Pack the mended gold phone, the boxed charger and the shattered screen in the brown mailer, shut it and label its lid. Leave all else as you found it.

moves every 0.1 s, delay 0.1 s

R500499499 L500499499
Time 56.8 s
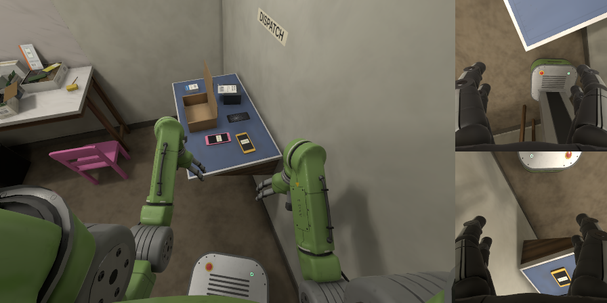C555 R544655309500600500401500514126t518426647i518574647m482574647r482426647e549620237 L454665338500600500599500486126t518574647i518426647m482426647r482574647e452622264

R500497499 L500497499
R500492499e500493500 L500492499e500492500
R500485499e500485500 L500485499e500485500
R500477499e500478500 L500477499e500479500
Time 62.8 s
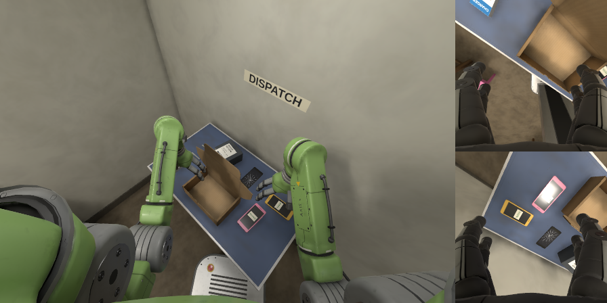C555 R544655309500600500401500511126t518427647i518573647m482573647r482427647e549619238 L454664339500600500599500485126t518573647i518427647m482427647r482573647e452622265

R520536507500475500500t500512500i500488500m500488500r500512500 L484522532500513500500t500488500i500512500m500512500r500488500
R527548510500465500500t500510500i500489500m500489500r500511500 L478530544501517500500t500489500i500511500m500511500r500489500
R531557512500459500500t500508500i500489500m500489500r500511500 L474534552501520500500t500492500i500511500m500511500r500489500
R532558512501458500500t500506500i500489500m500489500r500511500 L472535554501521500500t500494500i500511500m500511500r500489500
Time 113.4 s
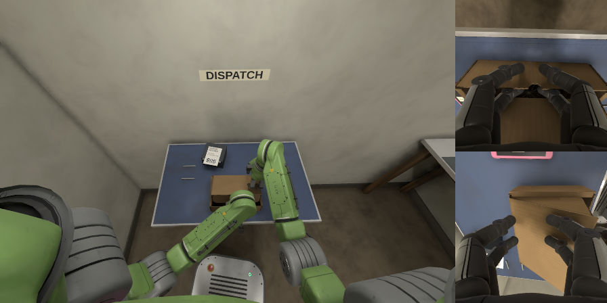C555 R526686342489598513502514401041t519471646i518527646m482529647r482471647e545637259 L509703313499596526400499497020t519518647i518483647m482482647r482519647e449646249

R501514498 L500489496503500500500
R500511498i500504502 L499482489
R500511498 L498478480
R500515498i500504502e500501498 L490477478499500499500e486499491
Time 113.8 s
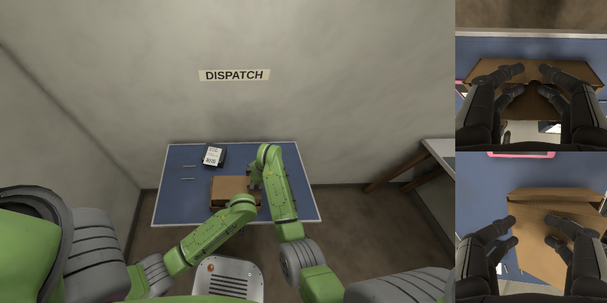C555 R526690342489599513502513401040t519471646i518527646m482529647r482471647e545638259 L509697309499596529400499497020t519518647i518483647m482482647r482518646e447645247

R500520498i500504502e501504497 L478478484496500499500
R500518499e501505497 L467483500494500499500
R500511499e500505498 L460488519494500498500e497497492
R497498501501501500500 L457493534494500497500e509497493
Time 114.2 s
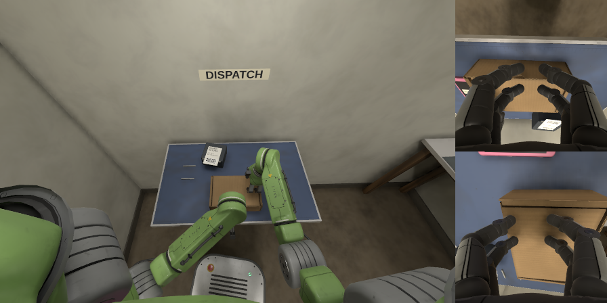C555 R526695342489599513502513401044t519471646i518531647m482529647r482471647e546639258 L497689309501597523400502498020t519518647i518483647m482482647r482518646e442644242

R492488504 L457496541495500497500e517499502
R480484513503503499500i500499500 L458497544495500497500e520501514
R465488521505505497500i500498499 L457497544495500497500e519502524
R454495526506507496500e490497512 L454496540495500497500e514502528
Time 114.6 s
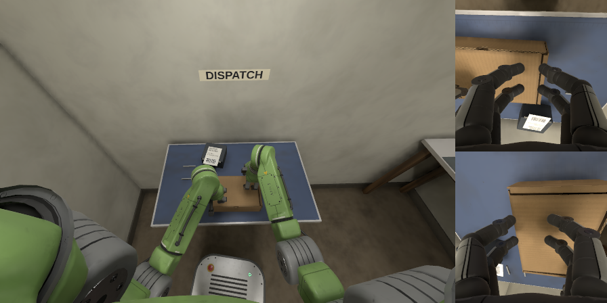C555 R518691347492598517498517401043t519471646i518530647m482529647r482471647e542638262 L480688326507599515400507498020t519518647i518483647m482482647r482518646e449644246

R449497528506508497500e476493527 L450496534495501497500e506500518
R449498529505508497500 L446496526495501497500
R449497530506507497500 L444496521494500496500
R450499528507507496500 L444495519494500496500
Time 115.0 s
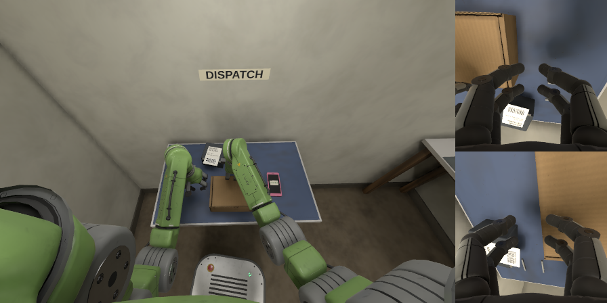C555 R498690359499597525488525404042t519471646i518529647m482529647r482471647e532633274 L459686337513599507401513498020t519518647i518483647m482482647r482518646e451642258

R450499528507508496500 L447496517495500497500
R456498525506507497500 L460496513496500498500
R465498520505505498500 L477498506498500499500
R479498511 L492498502
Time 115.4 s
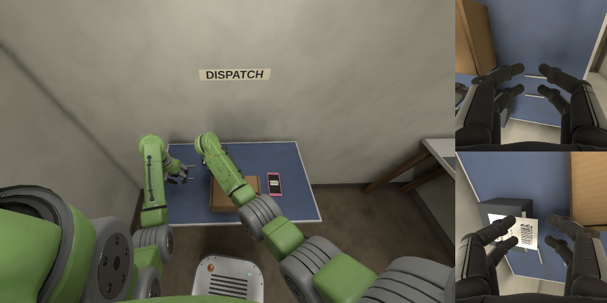C555 R480690369507594532481533408042t519471646i518529647m482529647r482471647e518624284 L442685342518598501402518497020t519518647i518483647m482482647r482519646e448640268

R493498504502501500500
hold
L502499498
hold
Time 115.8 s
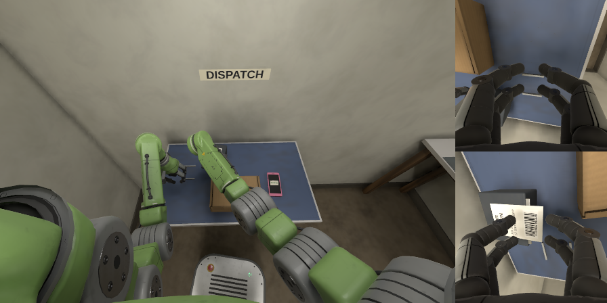C555 R478690371508594533480534408042t519471646i518529647m482529647r482471647e516622286 L441685342517599501402517497020t519518647i518483647m482482647r482518646e447640268

hold
hold
hold
hold
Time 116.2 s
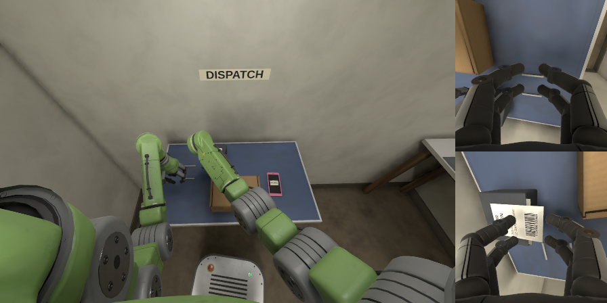C555 R478690371508594533480534408042t519471646i518529647m482529647r482471647e516622286 L441685342517598501402517497020t519518647i518483647m482482647r482518646e448640268

R502500498
R502507499
R502514500500499500500
R502518501501499500500e499498503 Le499504503
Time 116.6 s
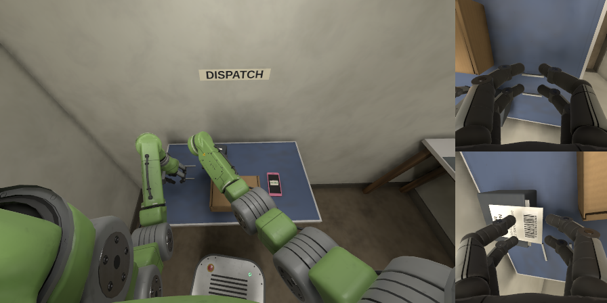C555 R478693371508594533480534408042t519471646i518529647m482529647r482471647e516623287 L441685342517599501402517497020t519518647i518483647m482482647r482519646e447640268

R502517502503499500500
R502514504506499499500
R502508506508500499500
R503503507509500498500
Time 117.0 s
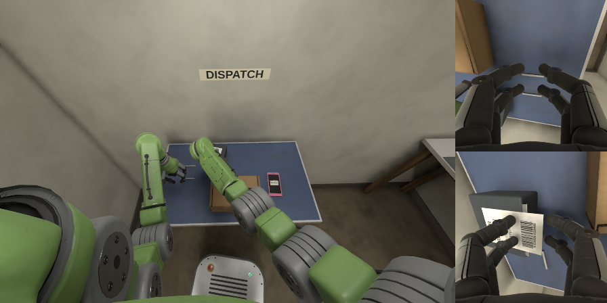C555 R479699373508591540481541410042t519471646i518529647m482529647r482471647e516623286 L441685342517599501402517497020t519518647i518483647m482482647r482518646e447640268

R503500507509500498500
R502499504506500499500
hold
hold
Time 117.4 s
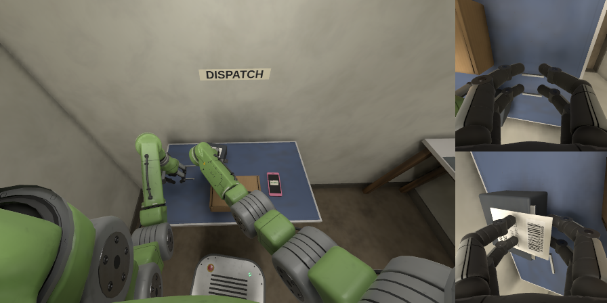C555 R479699376510588547482548414042t519471646i518529647m482529647r482471647e516625285 L441685342517599501402517497020t519518647i518483647m482482647r482518646e447640268

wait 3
R501498499
hold
R501498498
hold
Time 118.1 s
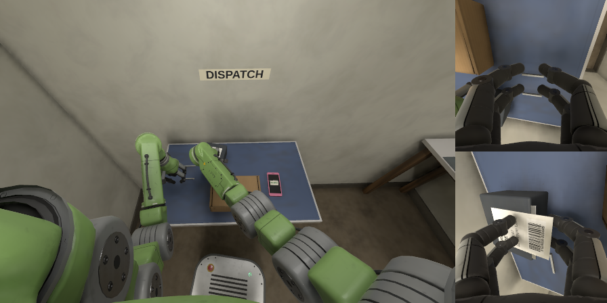C555 R479699376510588547482548414042t519471646i518529647m482529647r482471647e516625285 L441685342517599501402517497020t519518647i518483647m482482647r482518646e447640268

hold
R501498499501500500500t500502500i500497500m500497500r500503500
R501497498t500504500i500495500m500495500r500505500
R500496497501500500500t500504500i500495500m500495500
R500495496501500500500t500504500i500495500m500495500r500505500
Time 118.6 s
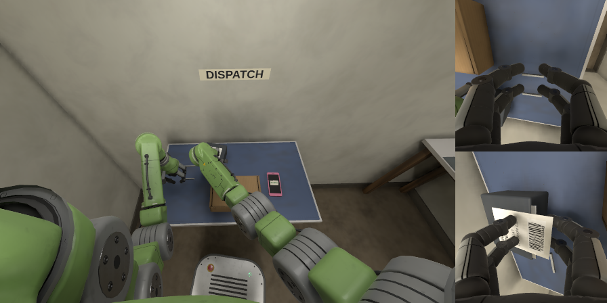C555 R479698376510587548482549415037t519473646i518526647m482526647r482474647e516626284 L441685342517599501402517497020t519518647i518483647m482482647r482518646e447640268

R500495496502500500500t500504500i500495500m500495500r500505500
R500494497t500504500i500495500m500495500r500505500
R501496496501500499500t500504500i500495500m500495500r500505500
R501495497502500499500t500504500i500495500m500495500r500505500
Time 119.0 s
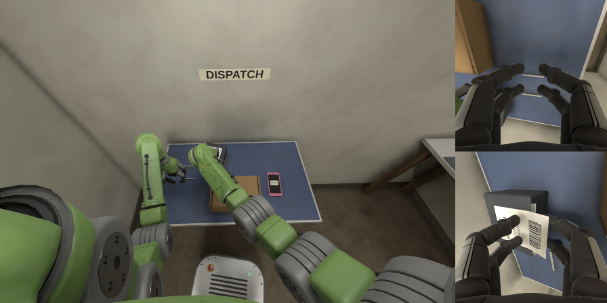C555 R479696375510586549482550415026t519478646i518521647m482520647r482479647e517627282 L441685342517599501402517497020t519518647i518483647m482482647r482518646e447640268

R501496498t500504500i500495500m500495500r500505500
R500496498502500500500t500504500i500495500m500495500r500505500
R500496498502500500500t500504500i500495500m500495500r500505500
R501497497502500500500t500504500i500495500m500495500r500505500
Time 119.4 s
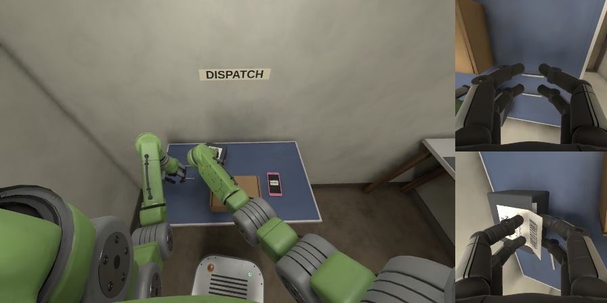C555 R479695374511585552483553417015t519483646i518515647m482515647r482485647e517628280 L441685342517599501402517497020t519518647i518483647m482482647r482518646e447640268

R501496498502500500500t500504500i500494500m500495500r500505500
R501497498502500499500t500504501i500494500m500495500r500505500
R500497498t500504501i500494500m500495500r500505500
R500498498501500500500t500505500i500495500m500494500r500505500
